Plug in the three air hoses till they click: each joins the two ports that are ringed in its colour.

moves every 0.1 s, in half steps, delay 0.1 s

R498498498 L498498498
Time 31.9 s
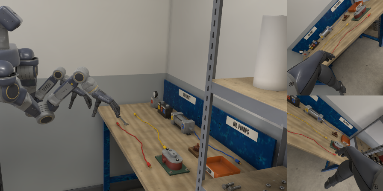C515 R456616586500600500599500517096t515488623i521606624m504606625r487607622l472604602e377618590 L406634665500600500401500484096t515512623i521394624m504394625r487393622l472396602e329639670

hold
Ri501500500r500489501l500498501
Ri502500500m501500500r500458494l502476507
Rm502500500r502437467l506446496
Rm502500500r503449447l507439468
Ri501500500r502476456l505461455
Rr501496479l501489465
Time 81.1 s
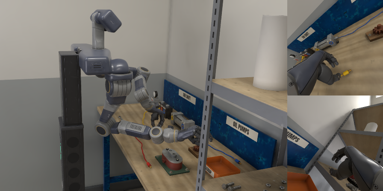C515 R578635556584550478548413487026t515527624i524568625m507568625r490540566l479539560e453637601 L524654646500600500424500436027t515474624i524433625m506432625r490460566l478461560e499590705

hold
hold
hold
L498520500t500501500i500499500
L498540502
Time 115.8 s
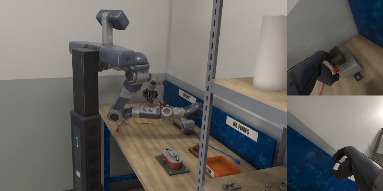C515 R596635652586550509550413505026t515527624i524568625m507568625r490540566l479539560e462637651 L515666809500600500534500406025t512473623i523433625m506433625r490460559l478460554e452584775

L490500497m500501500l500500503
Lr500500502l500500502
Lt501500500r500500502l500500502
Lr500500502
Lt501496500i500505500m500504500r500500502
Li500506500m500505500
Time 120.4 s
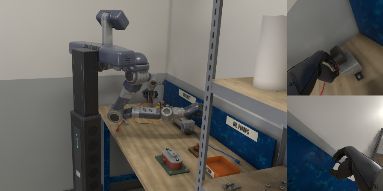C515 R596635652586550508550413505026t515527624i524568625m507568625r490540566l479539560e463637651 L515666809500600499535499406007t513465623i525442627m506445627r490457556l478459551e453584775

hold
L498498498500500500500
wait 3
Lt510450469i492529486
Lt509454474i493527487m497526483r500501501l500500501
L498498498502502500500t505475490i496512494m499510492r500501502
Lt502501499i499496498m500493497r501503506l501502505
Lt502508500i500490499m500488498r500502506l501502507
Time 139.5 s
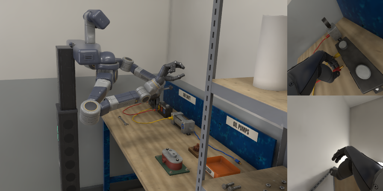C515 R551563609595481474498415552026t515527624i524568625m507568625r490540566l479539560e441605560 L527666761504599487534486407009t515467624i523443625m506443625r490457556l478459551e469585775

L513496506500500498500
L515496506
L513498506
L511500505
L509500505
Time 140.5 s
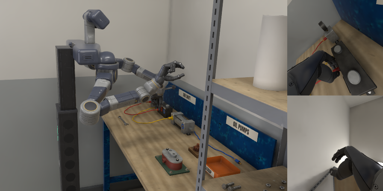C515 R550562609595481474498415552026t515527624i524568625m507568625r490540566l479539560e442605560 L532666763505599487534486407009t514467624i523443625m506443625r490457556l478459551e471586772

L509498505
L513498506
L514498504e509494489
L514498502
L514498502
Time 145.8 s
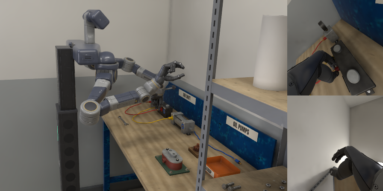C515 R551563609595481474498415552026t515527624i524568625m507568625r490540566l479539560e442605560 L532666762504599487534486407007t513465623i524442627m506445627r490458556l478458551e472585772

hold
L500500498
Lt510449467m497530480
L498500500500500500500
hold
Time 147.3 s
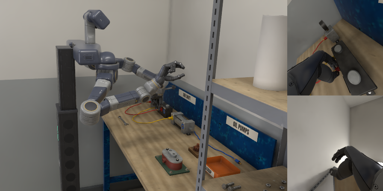C515 R551563609595481474498415552026t515527624i524568625m507568625r490540566l479539560e441605560 L532666762504599487535486407007t513466624i525443627m507445627r490457557l478458551e472585772

L498500500t501508501i499490499m500488499l501502504
Lt501510501i499491498m500488499l500501503
L498500502t501510501i499493499m499492501r500500502l500500502
Lt501503500i499498499m499498500r500500502
Ll500500502
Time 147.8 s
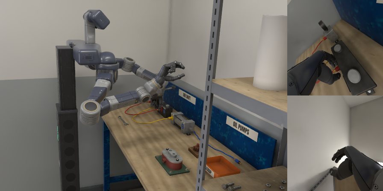C515 R551563609595481474498415552026t515527624i524568625m507568625r490540566l479539560e441605560 L532666762505599487534486407027t515474624i524432625m507432625r490459564l478460557e472585772

Lt500498500i500501500m500501500
hold
Ll501500501
hold
L494484501
L490460503l500501501
L482428500
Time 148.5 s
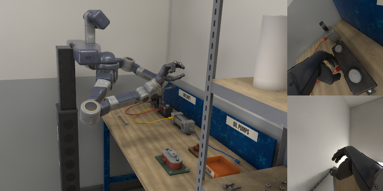C515 R551563609595481474498415552026t515527624i524568625m507568625r490540566l479539560e442605560 L531662762505599487534486407026t515474624i524432625m506433625r490459566l479461559e471583774

L471402493e483444526
L467390490502506500500e481434526
L468392494506516501500e480432520
L479422504512532501500
L490464517516546502500
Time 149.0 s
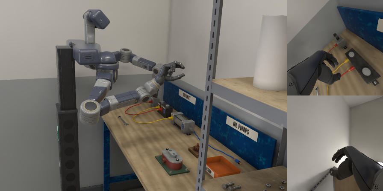C515 R551563609595481474498415552026t515527624i524568625m507568625r490540566l479539560e441605560 L525637761504599490525490404026t515474624i524432625m506433625r490459566l478461560e466569780

L499490526520554500500
L501500528522556499500
L499500524520550498500e476476515
L498500520516544500500e476476513
L498500516512536499500e478482512
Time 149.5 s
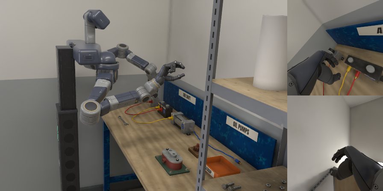C515 R551563609595481474498415552026t515527624i524568625m507568625r490540566l479539560e442605560 L525635768504600509473509404026t515474624i524432625m506433625r490459566l478461560e458560785

L499498512510526499500e483490510
L497498508506514499500
hold
hold
L498500500500500500500
B501497497
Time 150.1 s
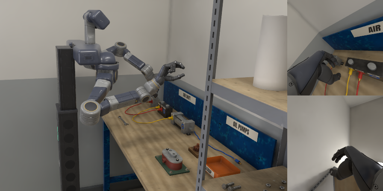C515 R551563609595481474498415552026t515527624i524568625m507568625r490540566l479539560e442605560 L525635770506599513461514409026t515474624i524432625m506433625r490459566l478461560e455559786

B502491490
L500498498 B504482480
B506472470
B508463460
B510456452
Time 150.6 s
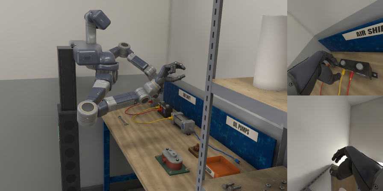C515 R551562593592481467501415553026t515527624i524568625m507568625r490540566l479539560e438605548 L537635755507599512455514412026t515474624i524432625m506433625r490459566l478461560e473559772

B511450446
B511444441
B511440436
R495500495500500500500 B511438433
R495500495 B511437431
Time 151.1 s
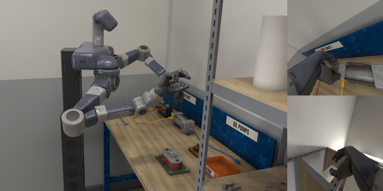C515 R546562537583481447513415551026t515527624i524568625m507568625r490540566l479539560e425605518 L568635698509599511436514424026t515474624i524432625m506433625r490459566l478461560e510559728

B511437432
B511439434
B511443437
B510447442
R497496508 B509452448
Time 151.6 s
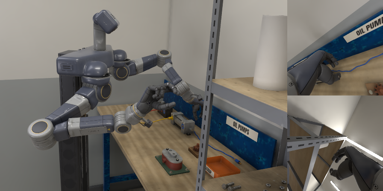C515 R526563482568482429525415546026t515527624i524568625m507568625r490540566l479539560e407605495 L585635634511599509420514441026t515474624i524432625m506433625r490459566l478461560e534559683

B509459456
B508467464
B505476473
B503485483
B502493493
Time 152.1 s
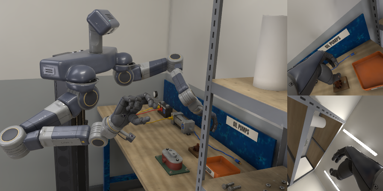C515 R506563448556482419532415542026t515527624i524568625m507568625r490540566l479539560e390605480 L588635589512599507412514455026t515474624i524432625m506433625r490459566l478461560e545559646

hold
hold
hold
hold
hold
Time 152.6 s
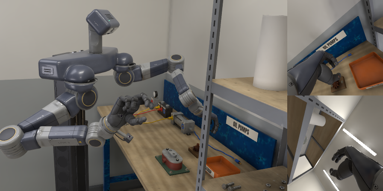C515 R505562447555481419532415542026t515527624i524568625m507568625r490540566l479539560e389605479 L589635586512599506412514456026t515474624i524432625m506433625r490459566l478461560e546559643

hold
hold
hold
L526500505
L556500505
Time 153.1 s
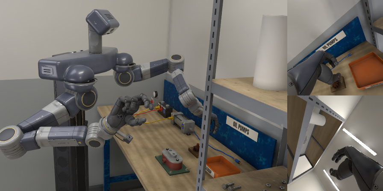C515 R504563446555481419532415541026t515527624i524568625m507568625r490540566l479539560e389605479 L588635586513599506411514456026t515474624i524432625m506433625r490459566l478461560e546559642

L586498504e505512489
L606498504e509516479
L606498508e509518475
L594500507498502498500e509520471
L576498507e507518475
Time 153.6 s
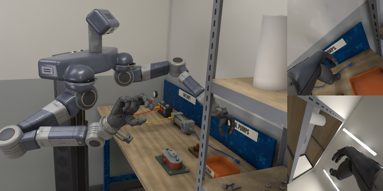C515 R505563446555481419532415541026t515527624i524568625m507568625r490540566l479539560e389605479 L612635587512599507411514456026t515474624i524432625m506433625r490459566l478461560e548563638

L562496505
L546498503
L532498504
L516498502
L502498502500500500500
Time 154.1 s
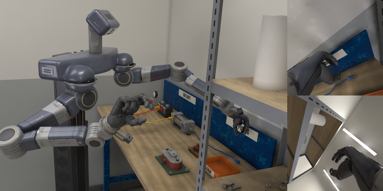C515 R505563446555482419532415541026t515527624i524568625m507568625r490540566l479539560e389605479 L628635588512599506411514456026t515474624i524432625m506433625r490459566l478461560e549567633

hold
L498498502
hold
hold
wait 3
L499514510t500504500i500497500m500496500
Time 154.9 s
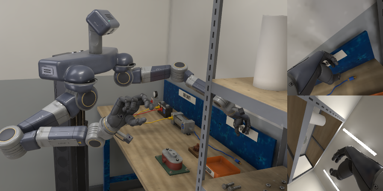C515 R505563446555481419532415541026t515527624i524568625m507568625r490540566l479539560e389605479 L629635588512599506411514456026t515474624i524432625m506433625r490459566l478461560e549568632

L498532514500498500500
L498552514i500497500e503526494
L499566510e503532488
L499572506e502542486
L498572502e502548482
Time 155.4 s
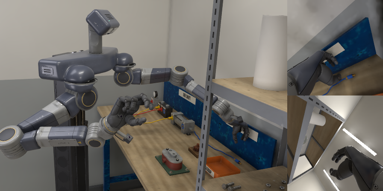C515 R505563446555481419532415541026t515527624i524568625m507568625r490540566l479539560e389605479 L629648590512599506411514456034t515478624i524429625m506429625r490459566l478461560e550573632

L498568500e501542478
L498562502
L498552502
L496548500
L498542502
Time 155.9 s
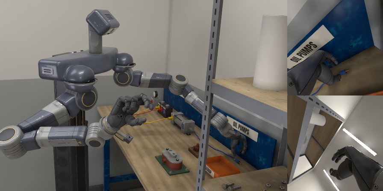C515 R505563446555481419532415541026t515527624i524568625m507568625r490540566l479539560e389605479 L629666590512599506411514456034t515478624i524429625m506429625r490459566l478461560e549584627

L500536502
L498530502
L498524502
L498518502
L498512502
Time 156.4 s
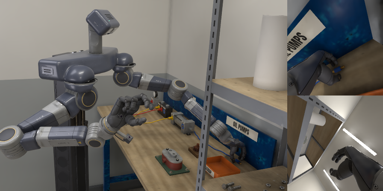C515 R505563446555481419532415541026t515527624i524568625m507568625r490540566l479539560e389605479 L629675590512599506411514456034t515478624i524429625m506429625r490459566l478461560e548591624

hold
hold
hold
hold
L500508502498500504500t500496500i500503500m500504500
L500508502495502507500t500495500i500504500m500505500
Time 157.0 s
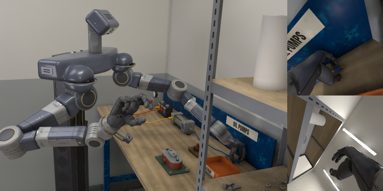C515 R504563446555481419532415541026t515527624i524568625m507568625r490540566l479539560e389605479 L629675590512599506411513456033t515477624i524429625m506429625r490459566l478461560e548592624

L500508502495502511500i500504500m500505500
L500508504495500511500t501495500i500504500m500505500e499500494
L500506504495500509500i500504500m500505500
L500506504497500510500t501495500i500504500m500505500
Lt501495500i500504500m500505500
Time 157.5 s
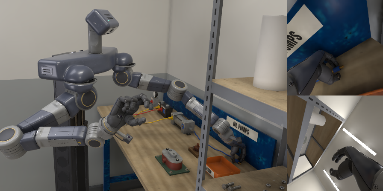C515 R504563446555481419532415541026t515527624i524568625m507568625r490540566l479539560e389605479 L629676590503600501410503456023t514474624i524435625m506436625r490459566l478461560e548592623

Lt501494500i500504500m500505500
L498504504500500500500t501493500i500504500m500505500
Lt501493500i500505500m500505500
Lt501497499i500505500m500500499
L500506504i500505500
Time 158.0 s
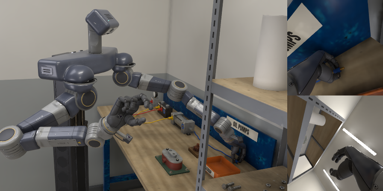C515 R504563446555481419532415541026t515527624i524568625m507568625r490540566l479539560e389605479 L629675590500600500410500456015t514472626i524442625m506442626r490459566l478461560e548592623

Li500505500
Li500505500
Lt502485496i499505498m500505498l501500499
L498504504t504465486i496513493m499514493r500500497l501499498
Lt508450472i494522487m499522487l501500497
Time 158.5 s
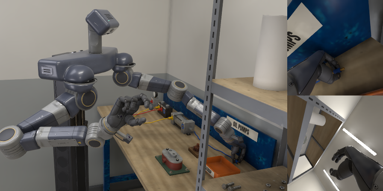C515 R504563446555481419532415541026t515527624i524568625m507568625r490540566l479539560e389605479 L629676590500600500410500456013t514472625i524447626m506442625r490459566l478461560e548592623

L498502504t509449469i494525485m498523486r500500497l501500497
Li494526485r500500497l501500497
Lm499523486
Lr500500497l500500498
Ll500500498
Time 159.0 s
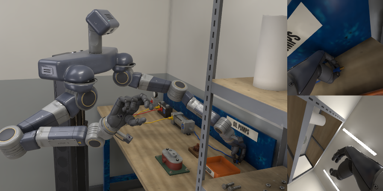C515 R504563446555481419532415541026t515527624i524568625m507568625r490540566l479539560e389605479 L629676590500600500410500456009t514468624i524446625m507443624r490459561l479461555e548592623

Lr500499497l500500498
hold
Lr500499497l500499498e496514502
Le493528505
Le489534507
Lr500499499l500499499e489536505
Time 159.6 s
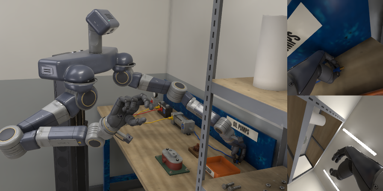C515 R504563446555481419532415541026t515527624i524568625m507568625r490540566l479539560e389605479 L629676590500600500410500456009t514468624i524446625m506443624r490459557l478460552e546597624

Le488534501
Le488534499
Le486534496
Le487532494
Le485530490
